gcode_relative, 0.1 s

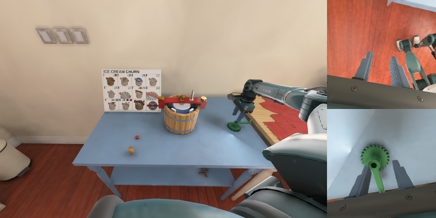R 416 -651 79, 0 1 -100, 92 -40 0, 44. L 387 331 331, 0 0 -100, -44 -90 0, 34. Base. Head -23 39. Camera 108 -33 562, 72 -30 -63, -39 -92 0

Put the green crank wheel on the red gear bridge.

T1 G91 G1 X-2.8 Y1.2 Z-0.3
